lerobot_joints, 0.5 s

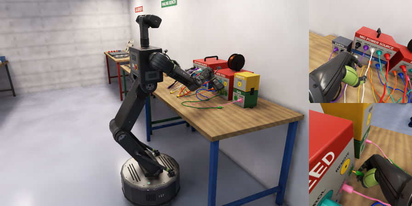R joints 52 2 -49 62 1 -97 136, 637 -104 866, 47 17 -87, 4 -98 -17, 2, tips 12 36 123, 15 62 126, 6 45 62, -11 43 55, -22 42 51. L joints -5 41 26 122 59 -65 55, 462 353 1016, 42 -66 -62, -85 -53 -1, 19, tips 15 -23 124, 15 -70 126, 6 -43 74, -10 -40 66, -21 -39 60. Torso joints 446. Base. Camera -497 -1579 1457, 32 88 -34, 93 -36 -5
{"right_j1.pos": 52.2, "right_j2.pos": 2.5, "right_j3.pos": -49.5, "right_j4.pos": 62.0, "right_j5.pos": 1.2, "right_j6.pos": -96.9, "right_j7.pos": 135.7, "right_grip.pos": 2, "right_thumb_x.pos": 12.2, "right_thumb_y.pos": 36.3, "right_thumb_z.pos": 122.7, "right_index_x.pos": 15.2, "right_index_y.pos": 62.0, "right_index_z.pos": 126.2, "right_middle_x.pos": 6.3, "right_middle_y.pos": 45.2, "right_middle_z.pos": 62.0, "right_ring_x.pos": -10.6, "right_ring_y.pos": 43.5, "right_ring_z.pos": 55.3, "right_little_x.pos": -22.1, "right_little_y.pos": 42.0, "right_little_z.pos": 50.5, "left_j1.pos": -5.2, "left_j2.pos": 41.0, "left_j3.pos": 26.4, "left_j4.pos": 121.8, "left_j5.pos": 58.8, "left_j6.pos": -65.2, "left_j7.pos": 55.4, "left_grip.pos": 19, "left_thumb_x.pos": 15.2, "left_thumb_y.pos": -23.1, "left_thumb_z.pos": 124.5, "left_index_x.pos": 15.2, "left_index_y.pos": -69.7, "left_index_z.pos": 125.6, "left_middle_x.pos": 6.3, "left_middle_y.pos": -43.4, "left_middle_z.pos": 74.1, "left_ring_x.pos": -9.9, "left_ring_y.pos": -40.0, "left_ring_z.pos": 66.0, "left_little_x.pos": -21.3, "left_little_y.pos": -38.8, "left_little_z.pos": 59.7, "t1.pos": 446.2, "forward.pos": 0.0, "left.pos": 0.0, "turn_left.pos": 0.0}

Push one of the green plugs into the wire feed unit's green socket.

{"right_j1.pos": 52.8, "right_j2.pos": 2.0, "right_j3.pos": -49.3, "right_j4.pos": 60.9, "right_j5.pos": 1.3, "right_j6.pos": -96.5, "right_j7.pos": 135.4, "right_grip.pos": 0, "right_thumb_x.pos": 16.6, "right_thumb_y.pos": 52.0, "right_thumb_z.pos": 116.9, "right_index_x.pos": 17.7, "right_index_y.pos": 44.8, "right_index_z.pos": 120.3, "right_middle_x.pos": 6.3, "right_middle_y.pos": 44.8, "right_middle_z.pos": 62.6, "right_ring_x.pos": -10.8, "right_ring_y.pos": 43.6, "right_ring_z.pos": 55.1, "right_little_x.pos": -21.3, "right_little_y.pos": 41.2, "right_little_z.pos": 51.2, "left_j1.pos": -5.2, "left_j2.pos": 41.0, "left_j3.pos": 26.4, "left_j4.pos": 121.8, "left_j5.pos": 58.8, "left_j6.pos": -65.2, "left_j7.pos": 55.4, "left_grip.pos": 19, "left_thumb_x.pos": 15.0, "left_thumb_y.pos": -23.4, "left_thumb_z.pos": 124.6, "left_index_x.pos": 15.0, "left_index_y.pos": -70.0, "left_index_z.pos": 125.7, "left_middle_x.pos": 6.2, "left_middle_y.pos": -43.2, "left_middle_z.pos": 73.4, "left_ring_x.pos": -9.9, "left_ring_y.pos": -40.0, "left_ring_z.pos": 66.1, "left_little_x.pos": -21.1, "left_little_y.pos": -38.8, "left_little_z.pos": 59.8, "t1.pos": 446.2, "forward.pos": -0.1, "left.pos": 0.0, "turn_left.pos": 0.0}
